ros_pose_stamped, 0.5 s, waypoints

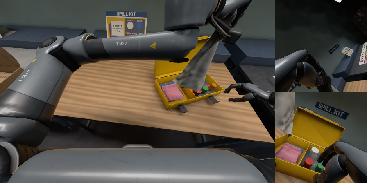R 400 -518 217, 21 29 -93, 96 11 25, 31, tips 17 23 124, 26 71 125, 6 71 125, -13 40 67. L 442 -268 536, 37 -56 -74, -40 62 -67, 0, tips 16 -38 125, 24 -51 125, 6 -51 126, -14 -43 56. Base. Head 0 55. Camera 122 0 653, 57 0 -82, 0 -100 0
right_pose: {position: {x: 0.4003, y: -0.5181, z: 0.2172}, orientation: {x: -0.641, y: -0.746, z: -0.181, w: 0.014}}
right_gripper: {position: 0.0313}
right_thumb: {thumb_x: 0.0169, thumb_y: 0.0230, thumb_z: 0.1241}
right_index: {index_x: 0.0257, index_y: 0.0709, index_z: 0.1247}
right_middle: {middle_x: 0.0056, middle_y: 0.0707, middle_z: 0.1249}
right_ring: {ring_x: -0.0131, ring_y: 0.0399, ring_z: 0.0669}
left_pose: {position: {x: 0.4416, y: -0.2682, z: 0.5362}, orientation: {x: -0.264, y: 0.895, z: -0.345, w: 0.105}}
left_gripper: {position: 0.0000}
left_thumb: {thumb_x: 0.0164, thumb_y: -0.0378, thumb_z: 0.1249}
left_index: {index_x: 0.0238, index_y: -0.0511, index_z: 0.1251}
left_middle: {middle_x: 0.0056, middle_y: -0.0509, middle_z: 0.1258}
left_ring: {ring_x: -0.0135, ring_y: -0.0427, ring_z: 0.0561}
base: {forward: 0.0000, left: 0.0000, turn_left: 0.000}
head: {pan: 0.001, tilt: 0.961}

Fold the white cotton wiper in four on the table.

right_pose: {position: {x: 0.4350, y: -0.4657, z: 0.2358}, orientation: {x: -0.660, y: -0.690, z: -0.298, w: 0.019}}
right_gripper: {position: 0.0312}
right_thumb: {thumb_x: 0.0168, thumb_y: 0.0229, thumb_z: 0.1234}
right_index: {index_x: 0.0256, index_y: 0.0710, index_z: 0.1249}
right_middle: {middle_x: 0.0056, middle_y: 0.0702, middle_z: 0.1243}
right_ring: {ring_x: -0.0131, ring_y: 0.0404, ring_z: 0.0669}
left_pose: {position: {x: 0.4721, y: -0.1968, z: 0.5380}, orientation: {x: -0.297, y: 0.885, z: -0.339, w: 0.119}}
left_thumb: {thumb_x: 0.0193, thumb_y: -0.0605, thumb_z: 0.1169}
left_index: {index_x: 0.0229, index_y: -0.0395, index_z: 0.1206}
left_middle: {middle_x: 0.0056, middle_y: -0.0393, middle_z: 0.1196}
left_ring: {ring_x: -0.0133, ring_y: -0.0419, ring_z: 0.0568}
